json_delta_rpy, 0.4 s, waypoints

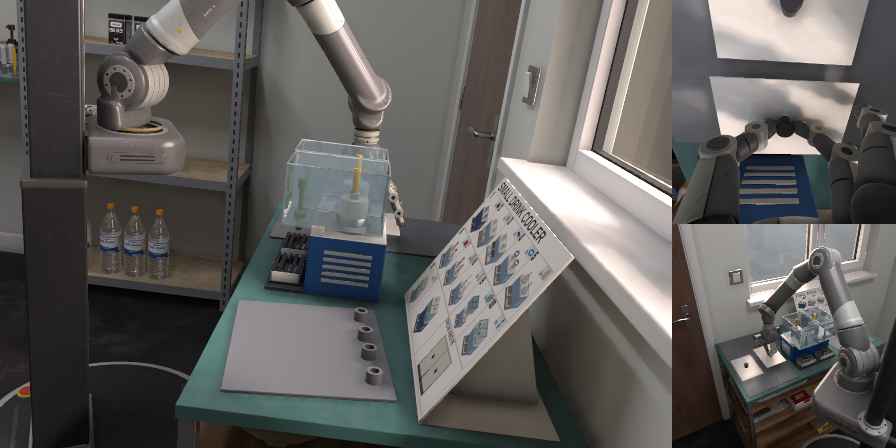R 579 -123 68, 4 -2 -100, 91 -42 4, 19, tips 0 -21 175, 30 99 174, 0 22 178, -30 98 174. Base. Camera -69 -1449 507, 39 87 -31, 92 -37 11

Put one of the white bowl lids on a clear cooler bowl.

{"arm": {"position": {"x": -16.7, "y": -14.8, "z": 110.0}, "rotation": {"roll": 0.0, "pitch": 0.2, "yaw": 0.4}, "grip": 0.03, "thumb": {"thumb_x": 0.0, "thumb_y": 8.8, "thumb_z": -3.2}, "index": {"index_x": 0.0, "index_y": -5.0, "index_z": 2.0}, "middle": {"middle_x": 0.0, "middle_y": -17.4, "middle_z": -6.0}, "ring": {"ring_x": 0.0, "ring_y": -3.6, "ring_z": 1.6}}, "base": {"forward": 0.0, "left": 0.0, "turn_left": -0.1}}
